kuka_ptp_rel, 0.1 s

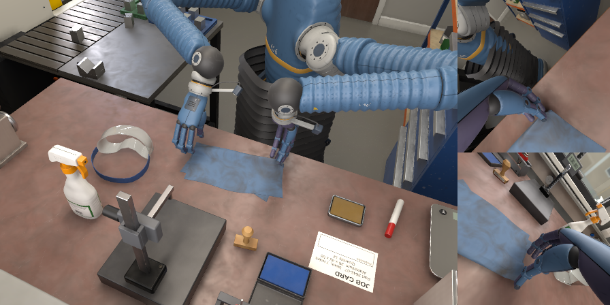R joints 112 -5 -90 94 -110 70 -119, 576 391 43, 1 -3 -100, 73 69 -1, 54, tips 15 3 143, 23 72 142, 6 72 142, -11 73 137. L joints 42 117 -30 135 126 -85 -111, 360 524 32, 25 23 -94, 70 63 34, 0, tips 15 -31 144, 22 -43 142, 7 -43 143, -10 -41 138. Torso joints 222. Camera 782 1090 769, -28 -63 -73, -93 37 4

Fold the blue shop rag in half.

R: PTP_REL {A1 -0.13, A2 0.23, A3 0.19, A4 0.18, A5 0.39, A6 -0.28, A7 -0.65}
R: GRIP(48.0)
R: SET_thumb({thumb_x 0.2, thumb_y -1.8, thumb_z 0.3})
